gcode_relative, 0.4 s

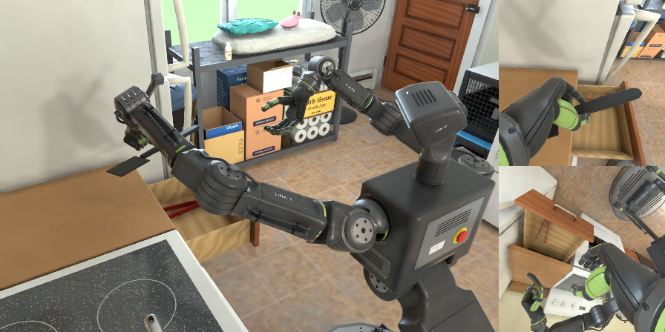R 467 169 368, 7 99 -11, -20 -10 -98, 45, tips 15 17 124, 21 77 125, 4 77 125, -12 78 122, -27 80 109. L 525 485 339, 1 -55 -83, -91 -35 22, 10, tips 15 -30 124, 15 -66 125, 6 -45 63, -10 -43 56, -22 -42 51. Camera -461 793 908, 72 -44 -54, -51 -86 1

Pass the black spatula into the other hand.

T1 G91 G1 X3.6 Y13.5 Z2.5 A1.1 B0.0 C-0.7 S45.3
T2 G91 G1 X-21.9 Y-86.3 Z20.5 A-1.1 B-1.4 C-14.8 S0.0
